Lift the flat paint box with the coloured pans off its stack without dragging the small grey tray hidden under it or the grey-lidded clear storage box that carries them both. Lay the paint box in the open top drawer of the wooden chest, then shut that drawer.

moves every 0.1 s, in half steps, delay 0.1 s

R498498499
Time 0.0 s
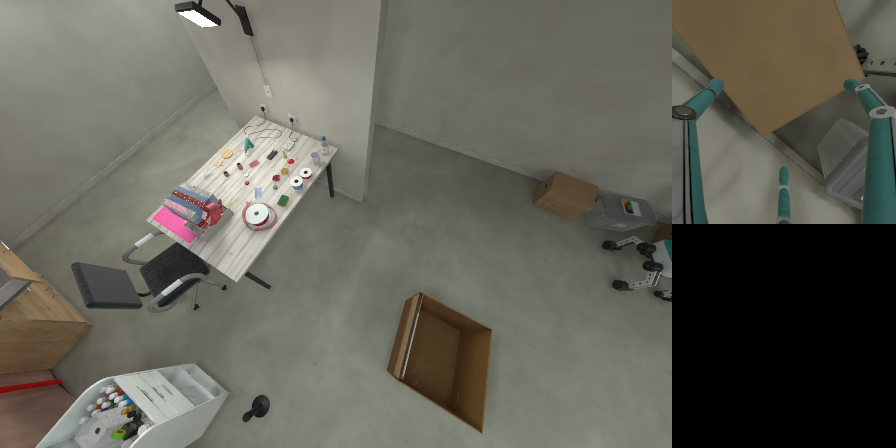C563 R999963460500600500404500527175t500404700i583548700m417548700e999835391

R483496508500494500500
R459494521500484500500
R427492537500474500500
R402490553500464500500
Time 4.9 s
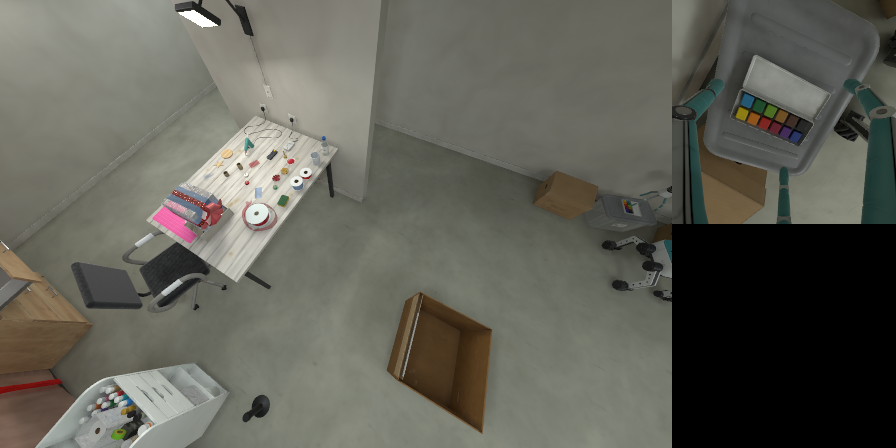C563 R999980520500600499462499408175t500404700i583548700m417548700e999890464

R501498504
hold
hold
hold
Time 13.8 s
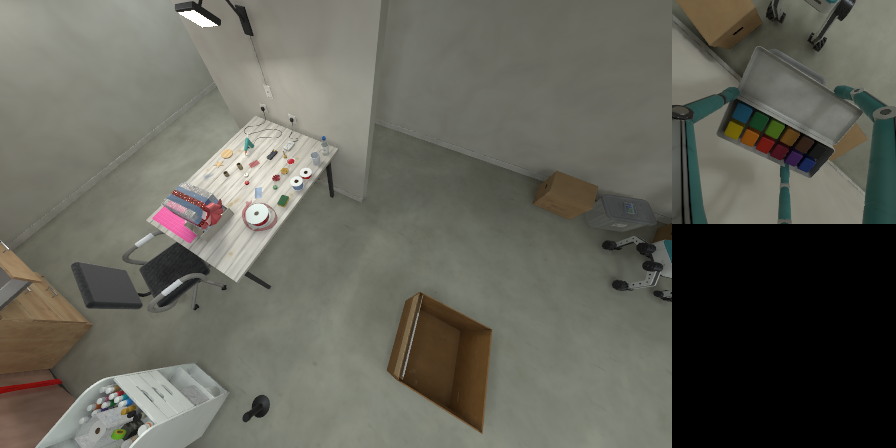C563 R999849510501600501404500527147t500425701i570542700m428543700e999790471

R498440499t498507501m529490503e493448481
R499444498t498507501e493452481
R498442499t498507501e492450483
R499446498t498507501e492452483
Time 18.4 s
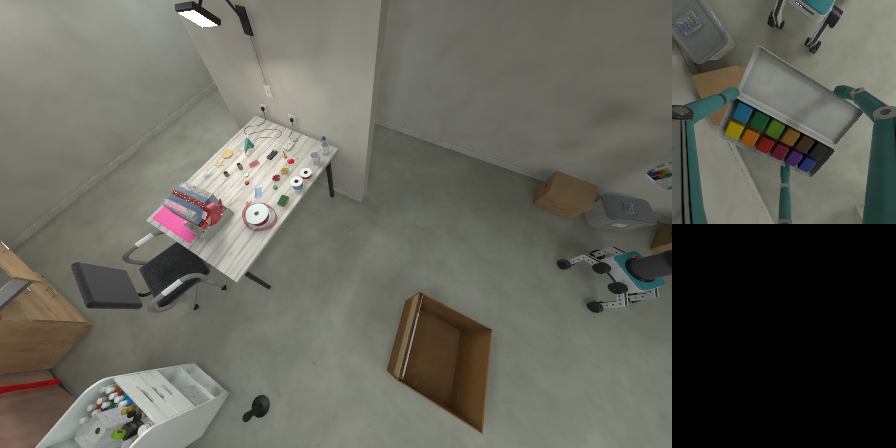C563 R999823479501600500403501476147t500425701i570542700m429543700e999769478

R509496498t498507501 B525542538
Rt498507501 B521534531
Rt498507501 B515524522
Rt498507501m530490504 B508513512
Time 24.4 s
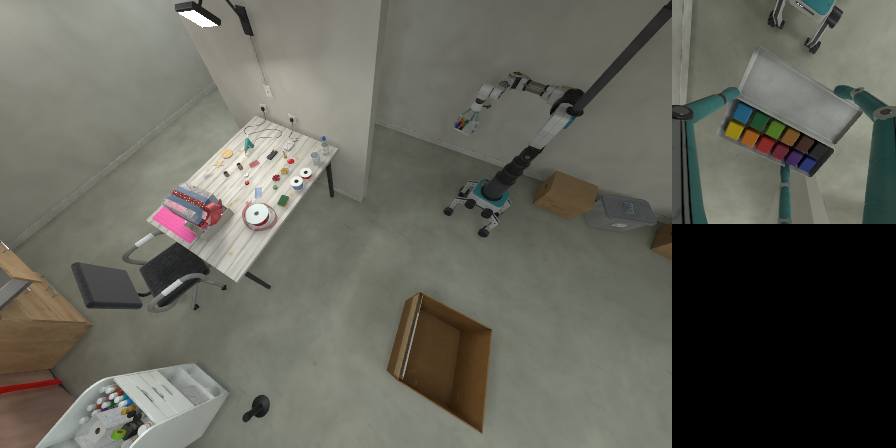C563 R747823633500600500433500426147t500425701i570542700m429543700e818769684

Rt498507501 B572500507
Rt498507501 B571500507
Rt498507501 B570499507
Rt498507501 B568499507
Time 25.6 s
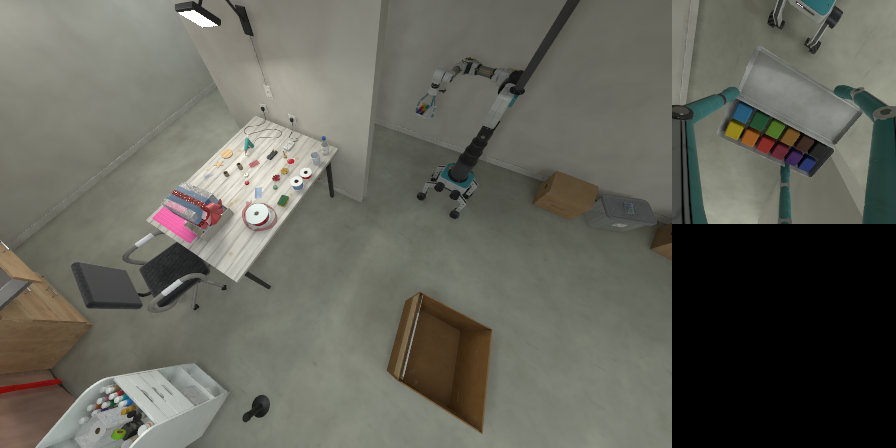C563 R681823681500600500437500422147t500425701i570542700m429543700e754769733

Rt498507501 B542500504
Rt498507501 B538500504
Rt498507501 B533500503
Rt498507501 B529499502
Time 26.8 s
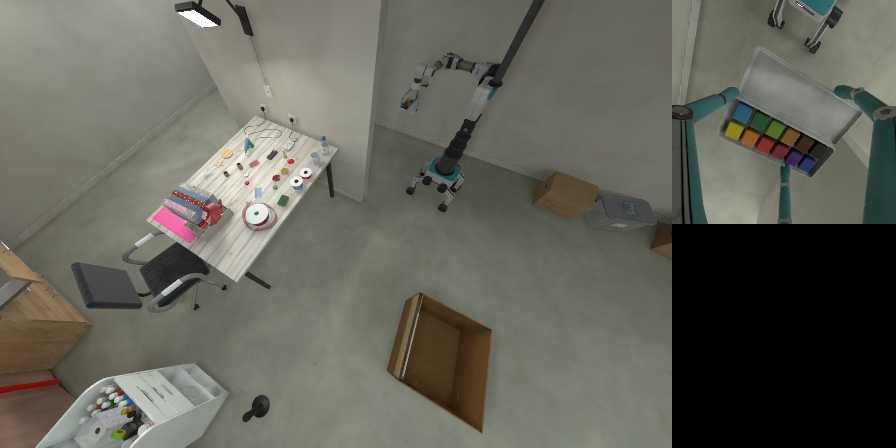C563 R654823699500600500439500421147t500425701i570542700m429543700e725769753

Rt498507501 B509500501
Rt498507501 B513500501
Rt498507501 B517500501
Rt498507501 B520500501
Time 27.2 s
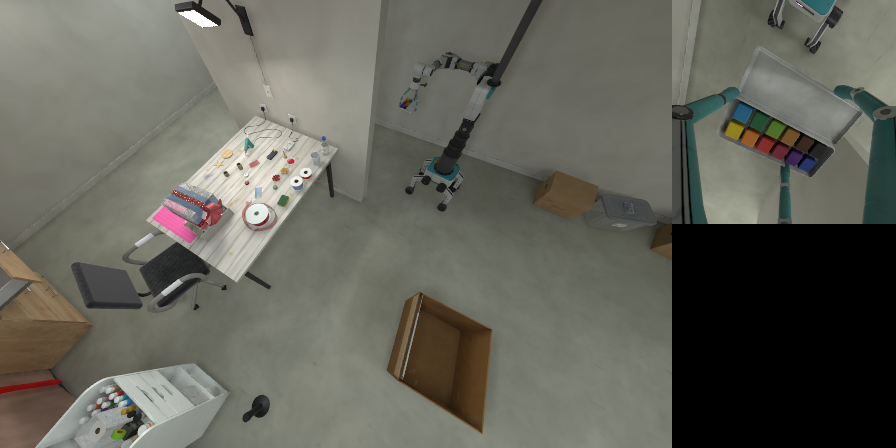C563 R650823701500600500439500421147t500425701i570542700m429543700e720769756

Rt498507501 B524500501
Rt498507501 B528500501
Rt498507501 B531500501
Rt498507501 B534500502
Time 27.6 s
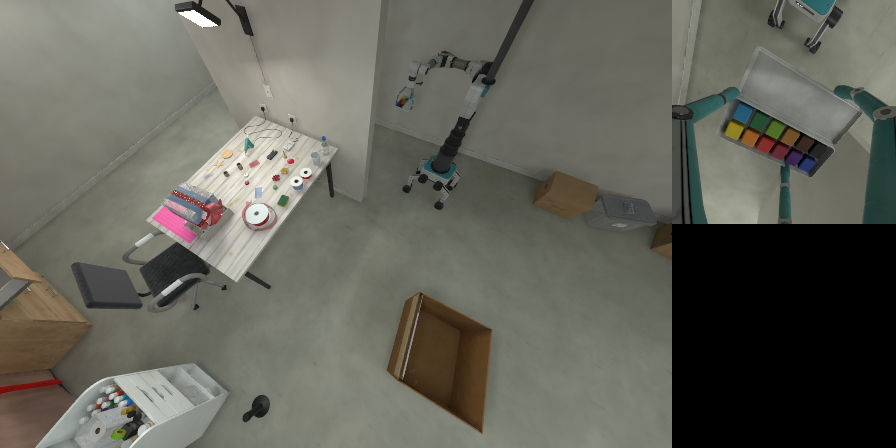C563 R641823708500600500439500420147t500425701i570542700m429543700e710769763

Rt498507501 B538500502
Rt498507501 B541500502
Rt498507501 B544500502
Rt498507501 B547499503
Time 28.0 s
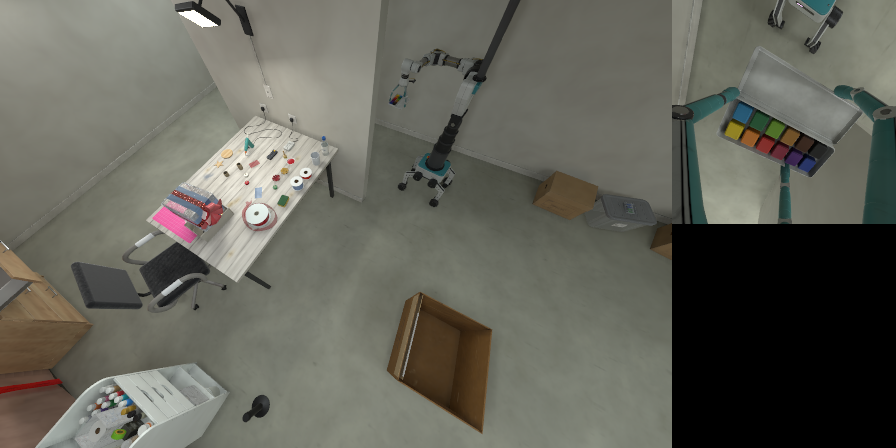C563 R629823716500600500440500420147t500425701i570542700m429543700e700769771

Rt498507501 B550499503
Rt498507501 B553500503
Rt498507501 B556500503
Rt498507501 B558500503
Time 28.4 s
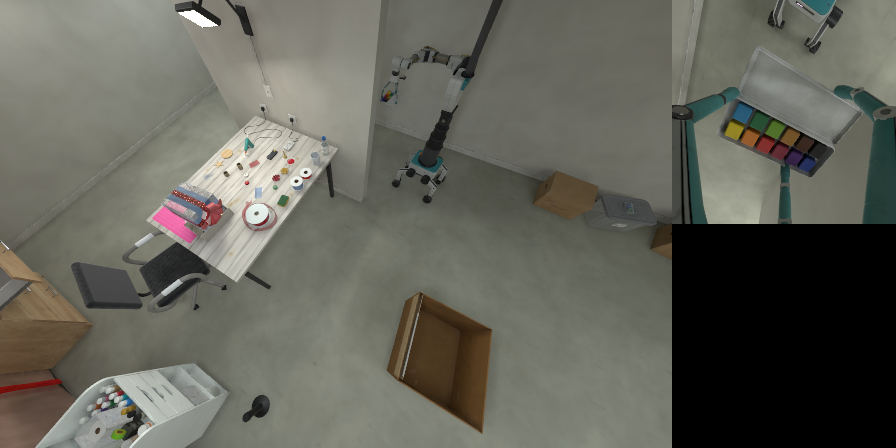C563 R611823728500600500441500420147t500425701i570542700m429543700e681769784

Rt498507501 B560500503
Rt498507501 B562500503
Rt498507501 B565500503
Rt498507501 B567500504
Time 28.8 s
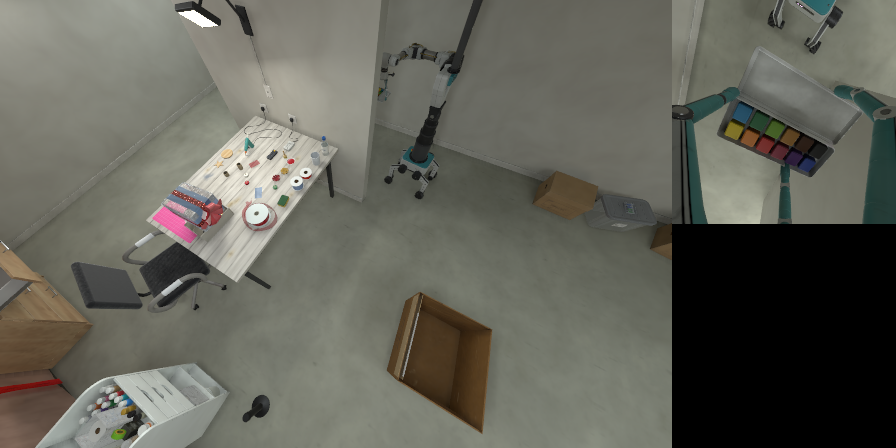C563 R586823745500600500441500419147t500425701i570542700m429543700e653769803

Rt498507501 B568500504
Rt498507501 B569500504
Rt498507501 B571500504
Rt498507501 B573500504
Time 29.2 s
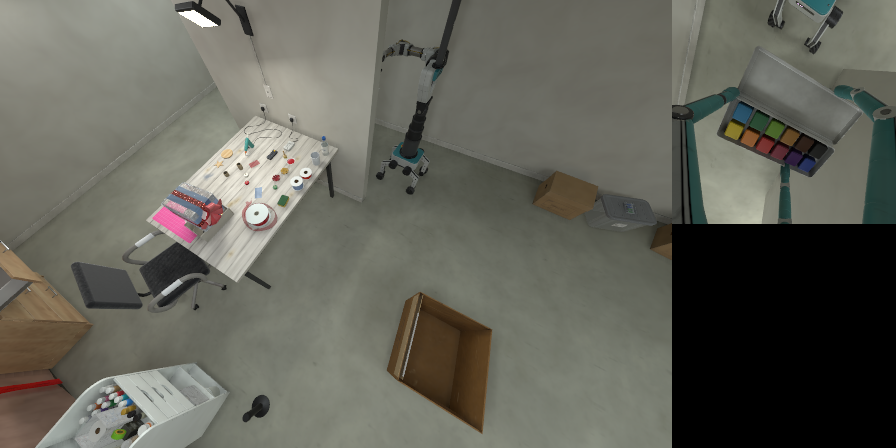C563 R561823761500600500442500418147t500425701i570542700m429543700e626769820

Rt498507501 B573500503
Rt498507501 B574500503
Rt498507501 B575500504
Rt498507501 B575500504
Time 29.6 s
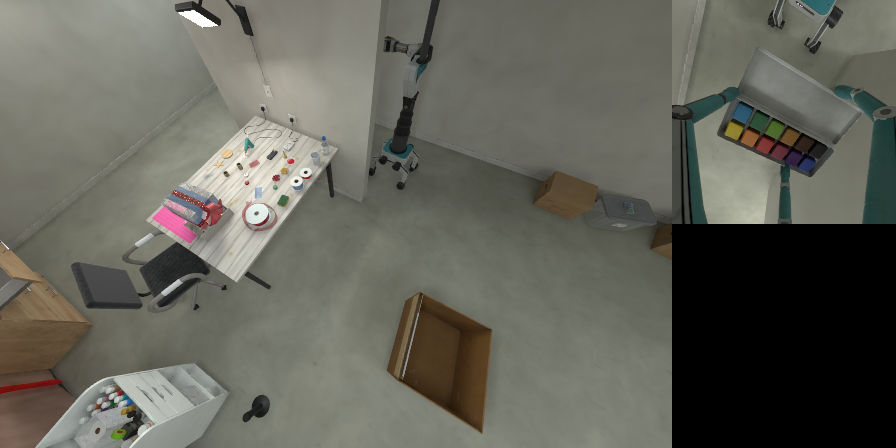C563 R534823778500600500443500418147t500425701i570542700m429543700e598769839

Rt498507501 B575500504
Rt498507501 B576500504
Rt498507501 B576500504
Rt498507501 B575500504
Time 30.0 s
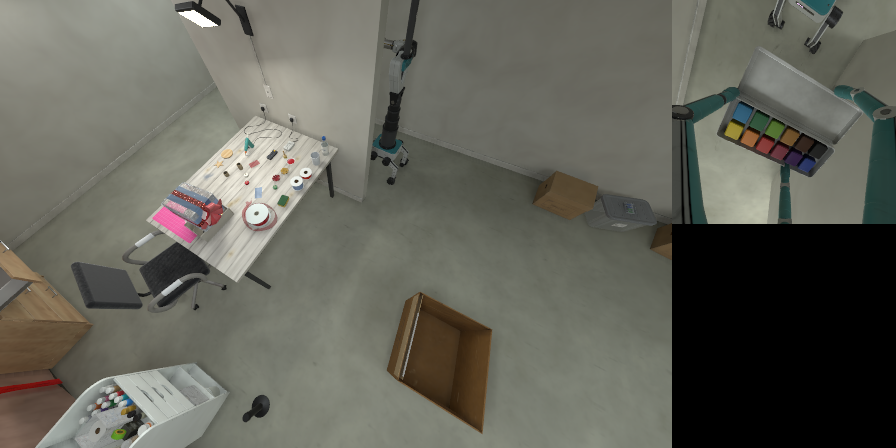C563 R509823793500600500444500417147t500425701i570542700m429543700e577769852

Rt498507501 B574500504
Rt498507501 B574500504
Rt498507501 B573500504
Rt498507501 B572500504
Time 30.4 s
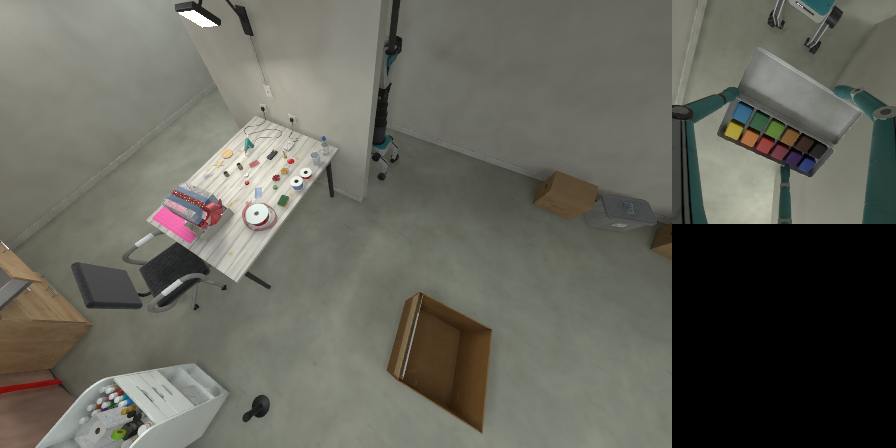C563 R481823810500600500445500416147t500425701i570542700m429543700e548769870

Rt498507501 B571500504
Rt498507501 B570500504
Rt498507501 B568500504
Rt498507501 B566500503
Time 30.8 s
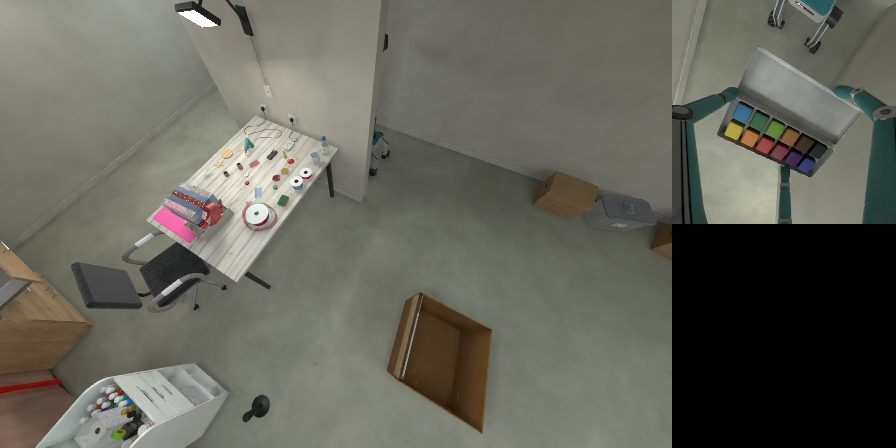C563 R451823828500600500446500416147t500425701i570542700m429543700e514769890

Rt498507501 B564500503
Rt498507501 B562500503
Rt498507501 B559499503
Rt498507501 B557499503
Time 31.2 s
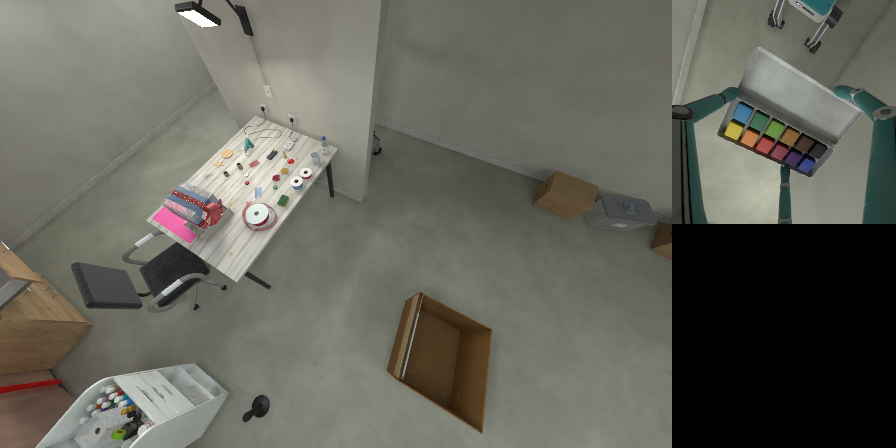C563 R429823840500600500447500415147t500425701i570542700m429543700e495769901

Rt498507501 B555500503
Rt498507501 B552500503
Rt498507501 B549500503
Rt498507501 B547500503
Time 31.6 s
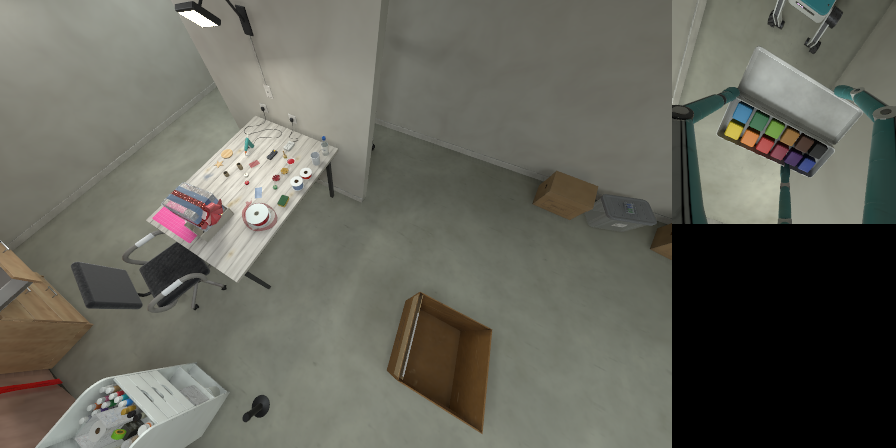C563 R408823852500600500448500415147t500425701i570542700m429543700e474769914

Rt498507501 B544500502
Rt498507501 B540500502
Rt498507501 B536500502
Rt498507501 B533500502
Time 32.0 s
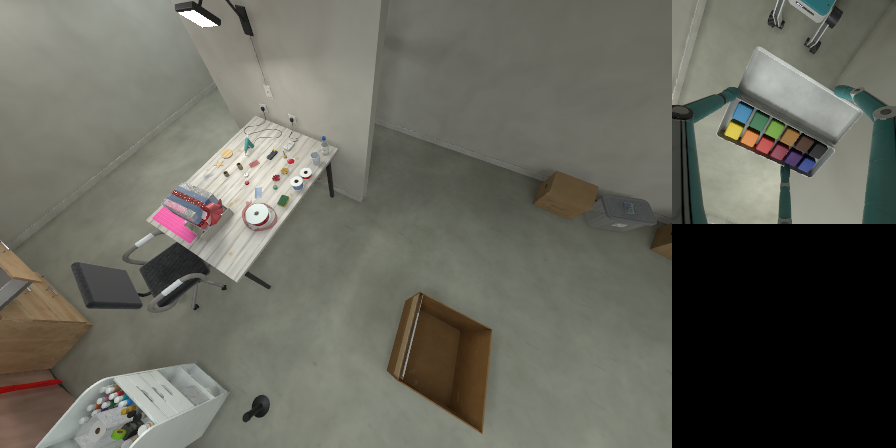C563 R390823862500600500449500414147t500425701i570542700m429543700e453769925

Rt498507501 B530500501
Rt498507501 B527500501
Rt498507501 B523500501
Rt498507501 B520500501
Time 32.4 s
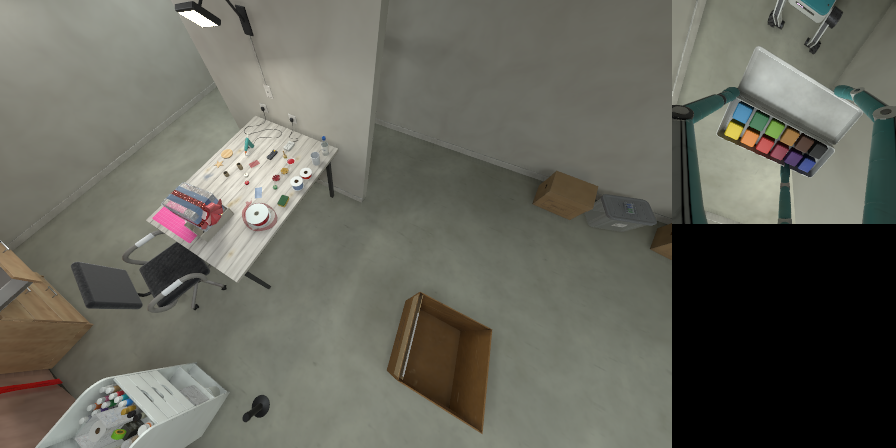C563 R379823868500600500449500414147t500425701i570542700m429543700e442769931

Rt498507501 B516500501
Rt498507501 B512500501
Rt498507501 B508500501
Rt498507501 B504500500
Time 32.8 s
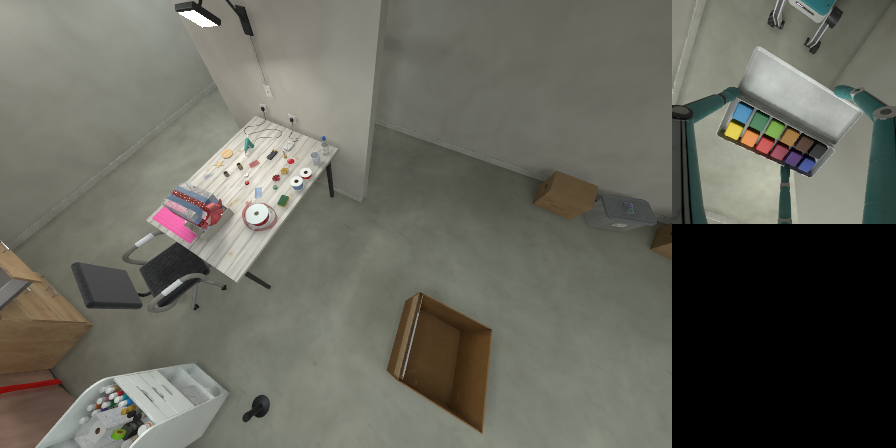C563 R373823871500600500449500414147t500425701i570542700m429543700e437769933

Rt498507501
Rt498507501
Rt498507501
Rt498507501
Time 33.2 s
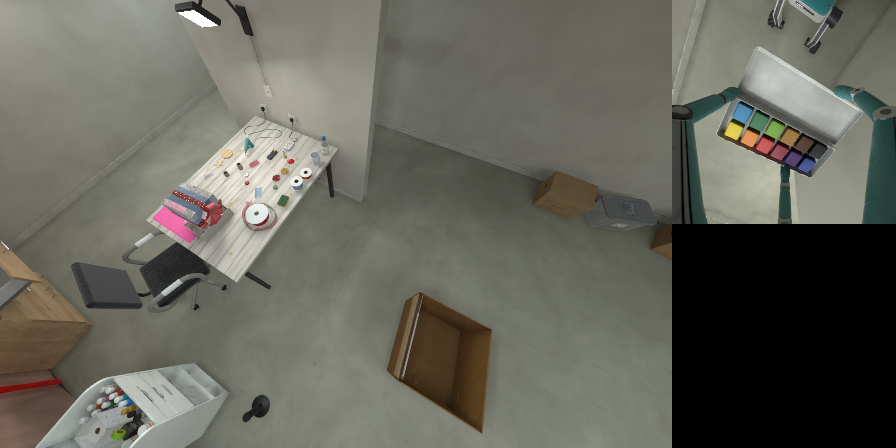C563 R372823871500600500449500414147t500425701i570542700m429543700e437769934

Rt498507501
Rt498507501
Rt498507501
Rt498507501
Rt498507501
Rt498507501m530489503
Rt498507501
Rt498507501
Rt498507501
Rt498507501
Rt498507501 B502500500
Rt498507501 B506500500
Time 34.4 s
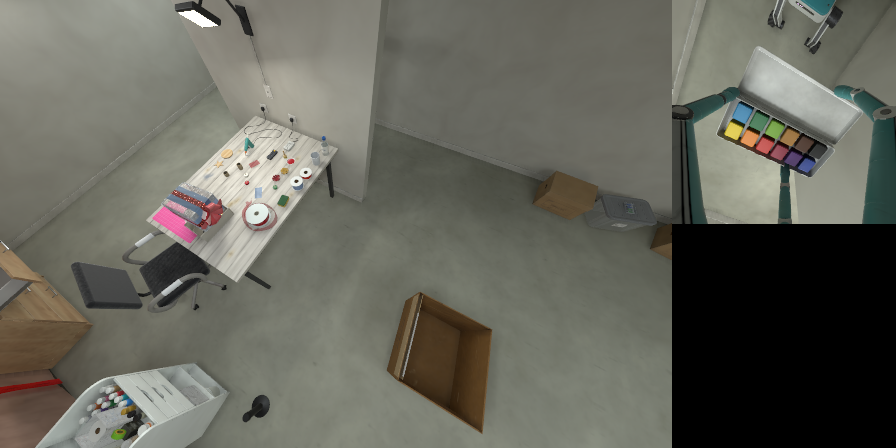C563 R372823871500600500449500414147t500425701i570542700m429543700e436769934

Rt498507501 B511500500
Rt498507501 B516500500
Rt498507501 B520500500
Rt498507501 B524499500
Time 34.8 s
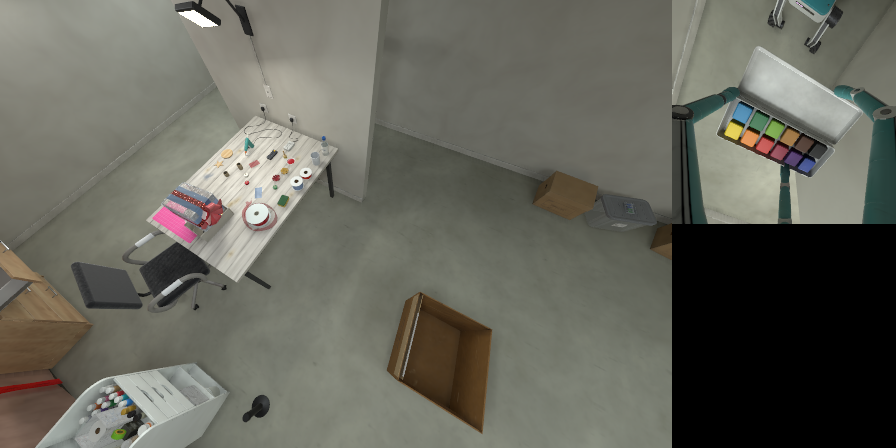C563 R368823874500600500449500414147t500425701i570542700m429543700e431769937

Rt498507501 B529499500
Rt498507501 B534500500
Rt498507501 B538500501
Rt498507501 B541500501
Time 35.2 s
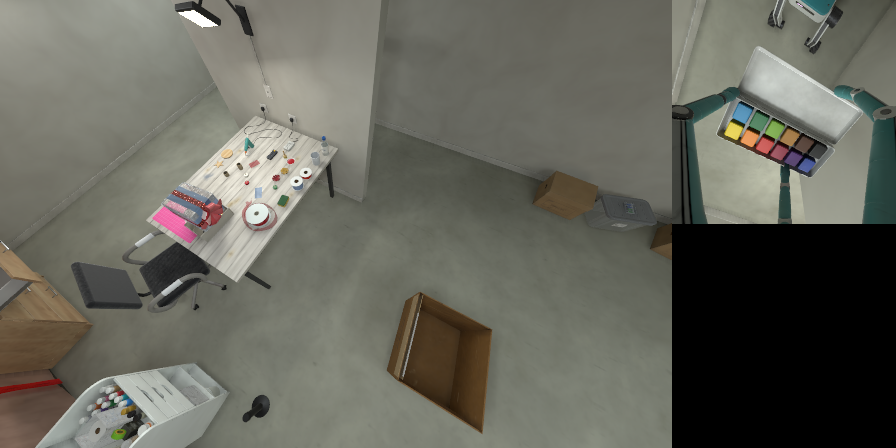C563 R356823881500600500449500414147t500425701i570542700m429543700e418769945

Rt498507501 B545499500
Rt498507501 B549499500
Rt498507501 B552499500
Rt498507501 B555500500
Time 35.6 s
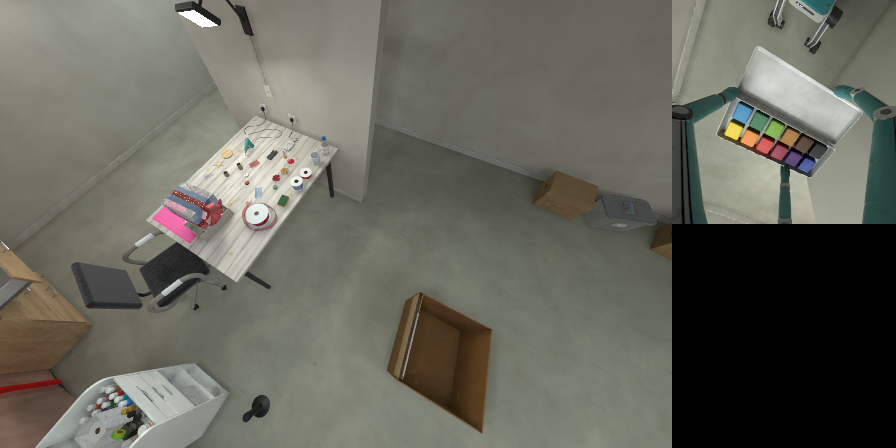C563 R339823891500600500449500414147t500425701i570542700m429543700e400769956

Rt498507501 B559500501
Rt498507501 B562499501
Rt498507501 B564499500
Rt498507501 B566499500
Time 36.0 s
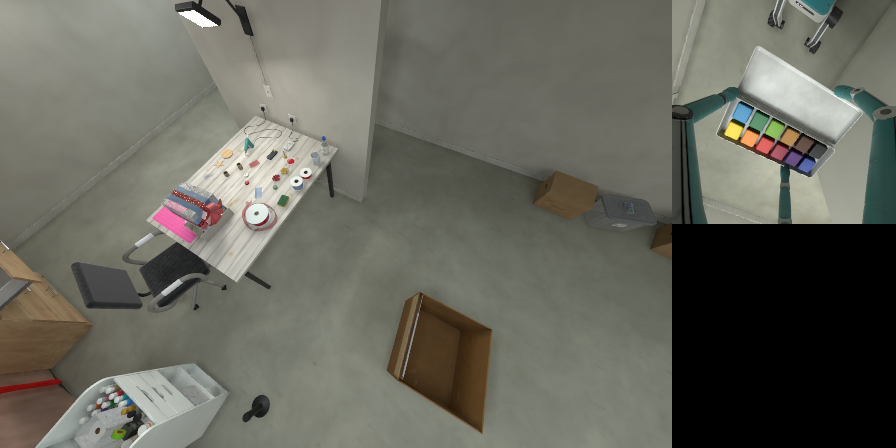C563 R316823905500600500449500414147t500425701i570542700m429543700e377769969

Rt498507501 B568499500
Rt498507501 B570499501
Rt498507501 B572499501
Rt498507501 B573499500
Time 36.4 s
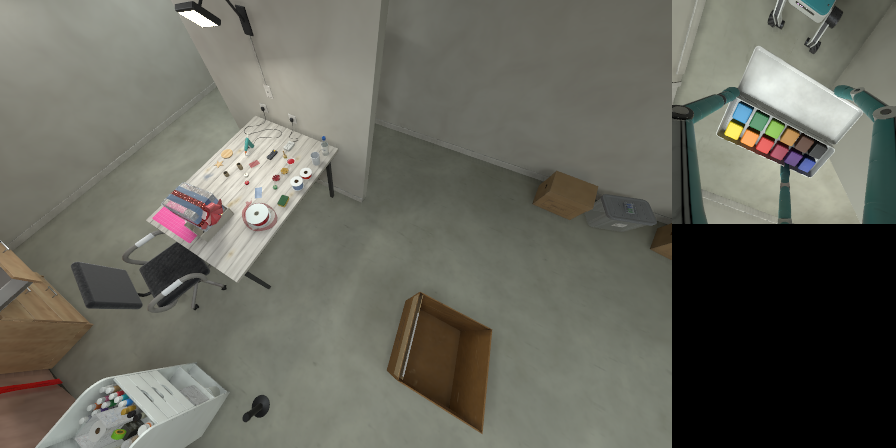C563 R290823920500600500450500414147t500425701i570542700m429543700e350769985

Rt498507501 B573499500
Rt498507501 B574500501
Rt498507501 B575500501
Rt498507501 B575499500
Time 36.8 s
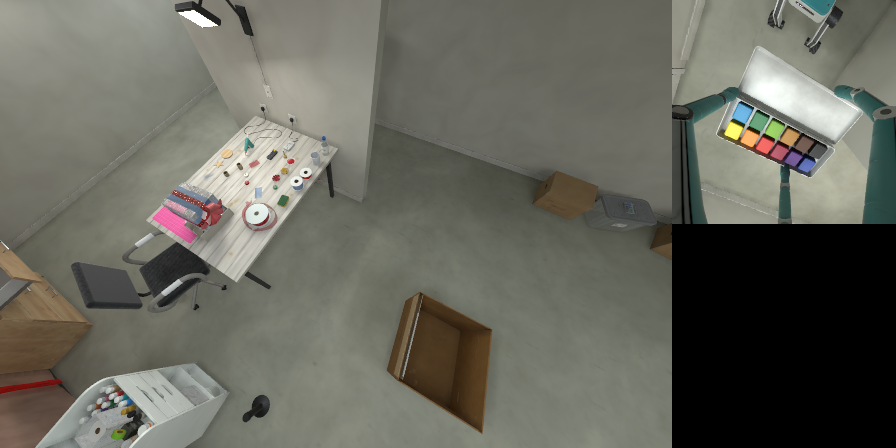C563 R262823937500600500450500414147t500425701i570542700m429543700e322769999

Rt498507501 B574499500
Rt498507501 B573499501
Rt498507501 B572499501
Rt498507501 B572499500
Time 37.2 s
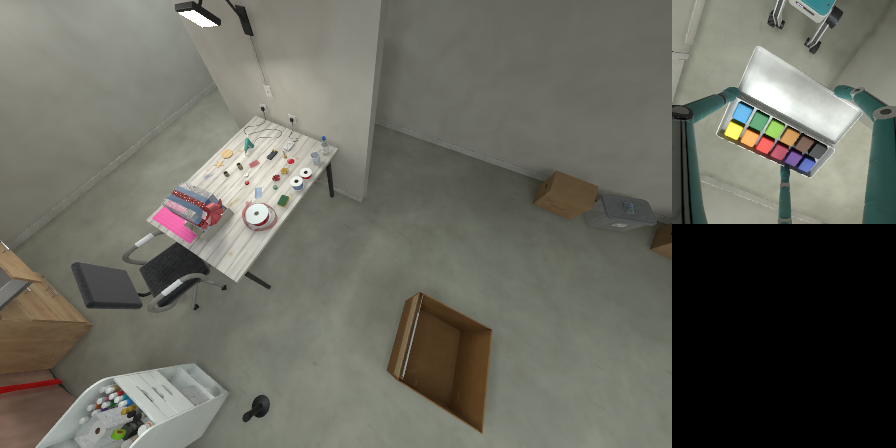C563 R237823951500600500450500414147t500425701i570542700m429543700e301769999

Rt498507501 B570499500
Rt498507501 B568499501
Rt498507501 B566499501
Rt498507501 B565499500
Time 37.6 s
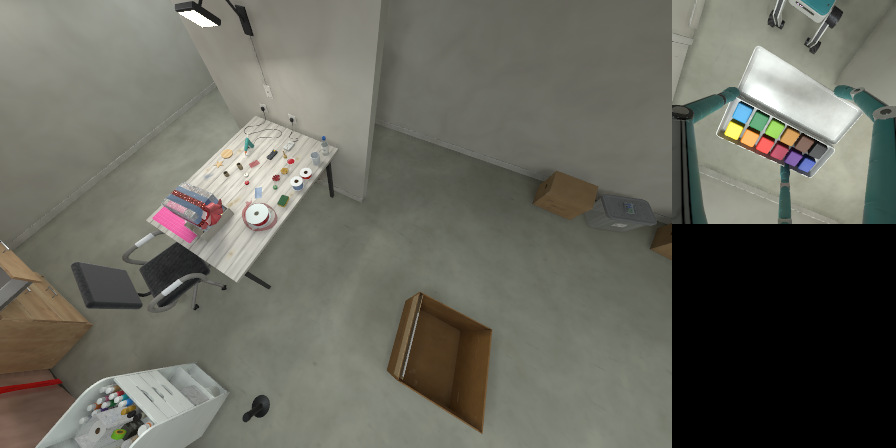C563 R208823969500600500450500413147t500425701i570542700m429543700e268769999

Rt498507501 B562500500
Rt498507501 B559500500
Rt498507501 B555499501
Rt498507501 B552499501
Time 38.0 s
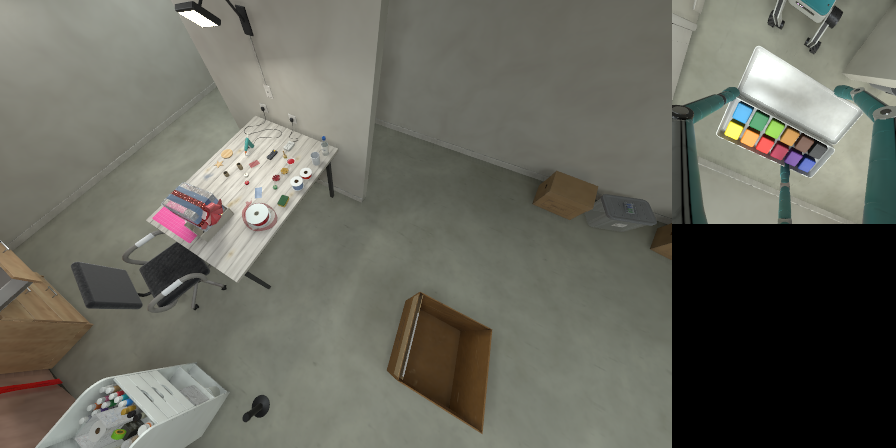C563 R184823982500600500450500413147t500425701i570542700m429543700e245769999

Rt498507501 B549499500
Rt498507501 B546500500
Rt498507501m530490503 B542500500
Rt498507501 B538500500
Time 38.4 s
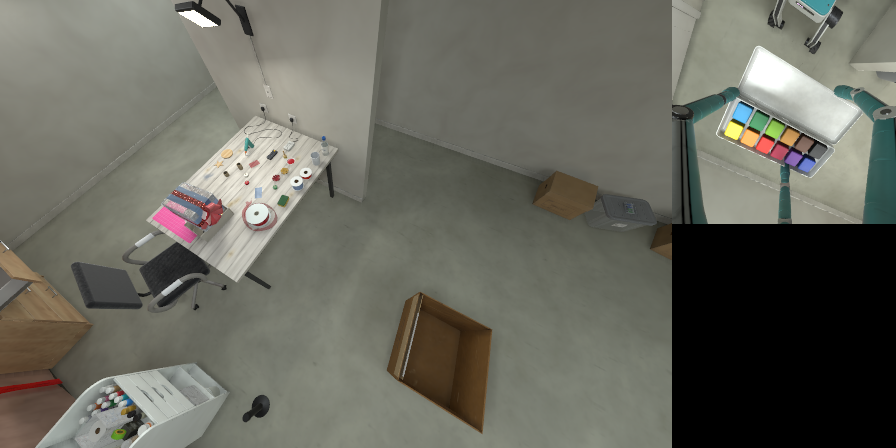C563 R166823993500600500450500413147t500425701i570542700m429543700e228769999

Rt498507501 B533499500
Rt498507501 B529499500
Rt498507501 B525500501
Rt498507501 B520500501
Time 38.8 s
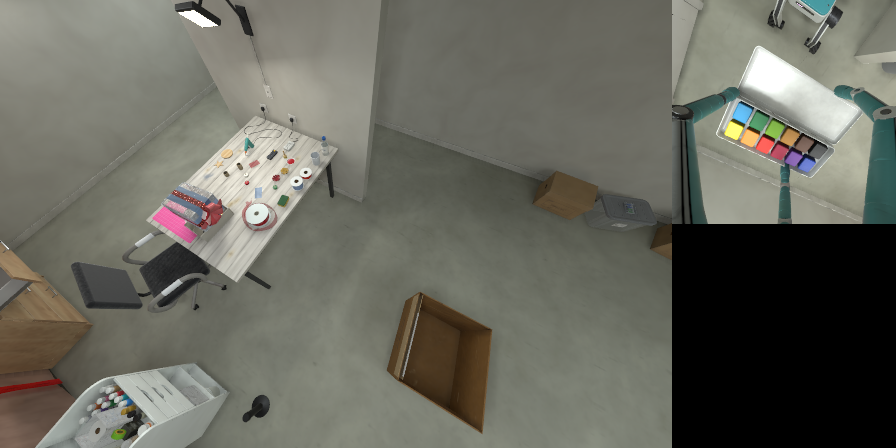C563 R155823999500600500450500413147t500425701i570542700m429543700e219769999

Rt498507501 B515500500
Rt498507501 B511500500
Rt498507501 B507500500
Rt498507501
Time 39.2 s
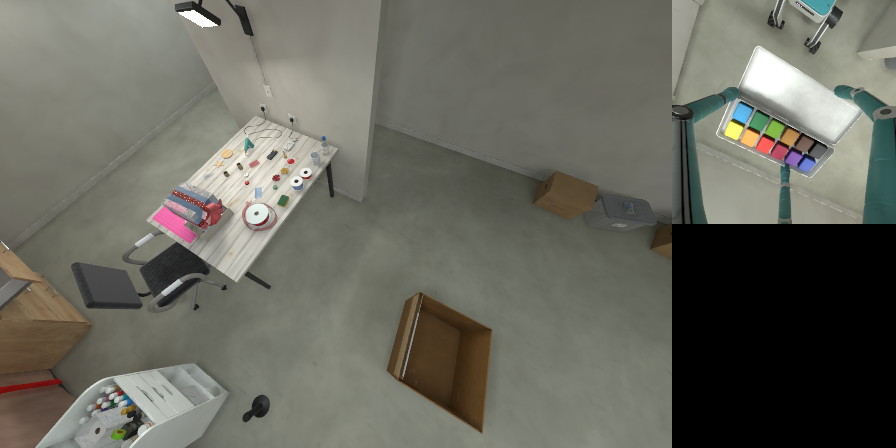C563 R149823999500600500450500413147t500425701i570542700m429543700e212769999

Rt498507501 B503500503
Rt498507501 B507500507
Rt498507501 B513500511
Rt498507501 B518500515
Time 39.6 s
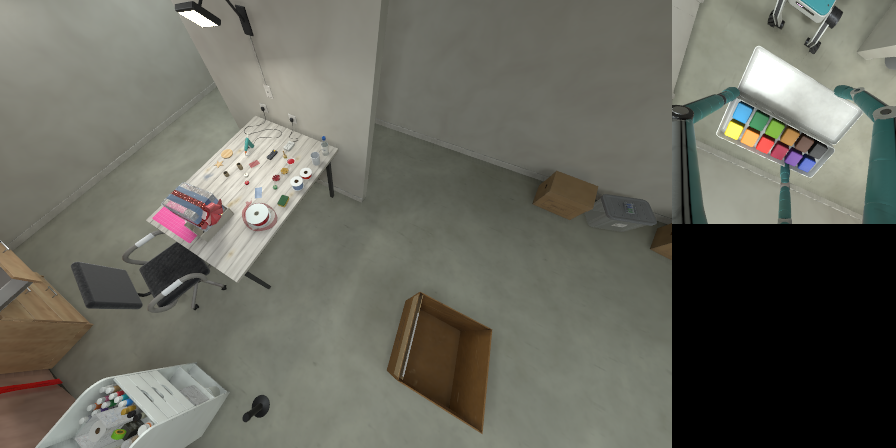C563 R146823999500600500451500413147t500425701i570542700m429543700e207769999

Rt498507501 B522500520
Rt498507501 B527501524
Rt498507501 B532501528
Rt498507501 B536501532
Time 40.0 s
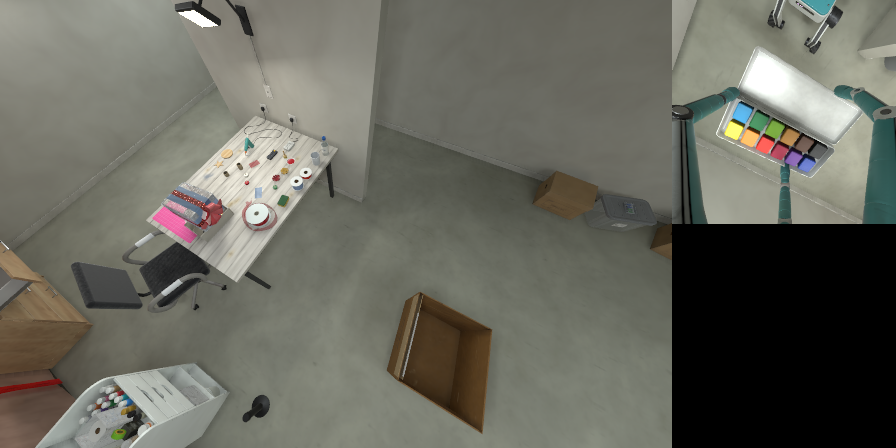C563 R134823999500600500457500410147t500425701i570542700m429543700e189769999

Rt498507501 B540501536
Rt498507501 B544502540
Rt498507501 B548502543
Rt498507501 B552502546
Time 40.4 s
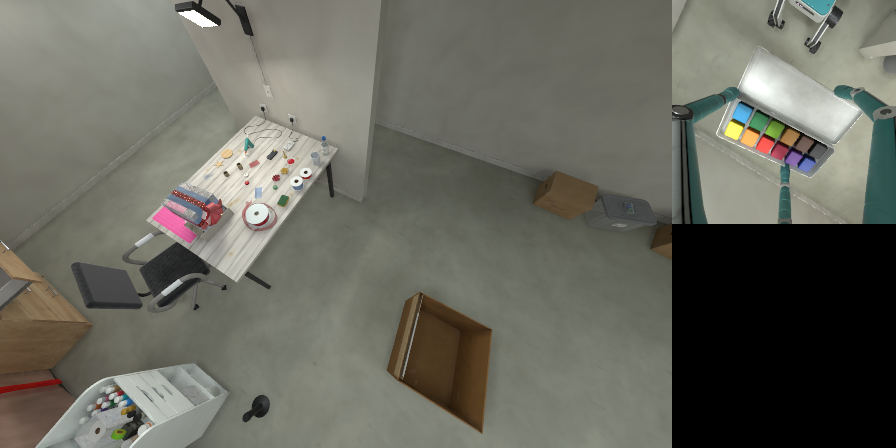C563 R114823992500600500468500405147t500425701i570542700m429543700e159769999

Rt498507501 B555503550
Rt498507501 B558503553
Rt498507501 B561503555
Rt498507501 B564503557
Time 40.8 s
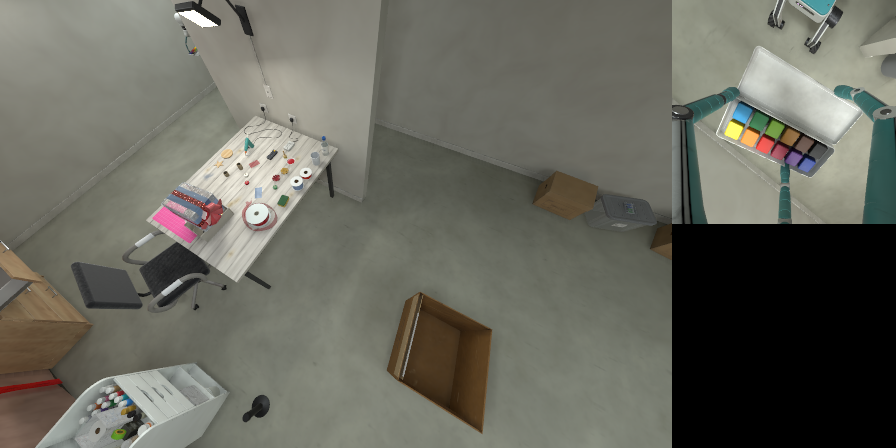C563 R091823981500600500481500402147t500425701i570542700m429543700e130769999

Rt498507501 B566504559
Rt498507501 B568504561
Rt498507501 B570504563
Rt498507501 B571504564
